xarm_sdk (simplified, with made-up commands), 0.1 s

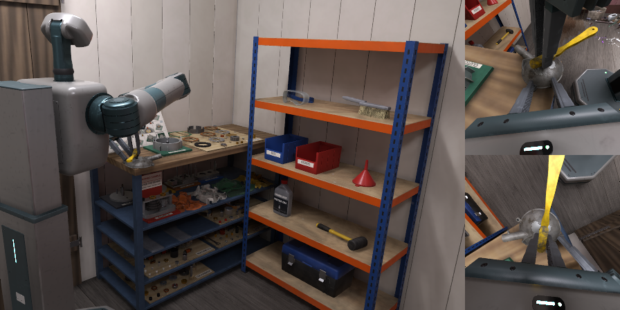R 563 181 926, 13 -3 -99, -56 82 -10, 21. L 567 236 890, 9 -74 -67, -99 -13 1, 47. Base. Camera -822 -1152 1470, 84 47 -28, 50 -86 4
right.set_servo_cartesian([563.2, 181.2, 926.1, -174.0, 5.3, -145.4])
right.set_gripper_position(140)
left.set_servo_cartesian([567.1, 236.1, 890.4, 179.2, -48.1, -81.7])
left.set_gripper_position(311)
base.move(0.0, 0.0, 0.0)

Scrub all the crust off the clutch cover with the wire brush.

right.set_servo_cartesian([539.9, 161.6, 918.3, -174.4, 7.9, -144.9])
right.set_gripper_position(2)
left.set_servo_cartesian([565.1, 236.3, 880.4, 179.7, -47.0, -82.5])
left.set_gripper_position(309)
base.move(0.0, 0.1, 0.0)
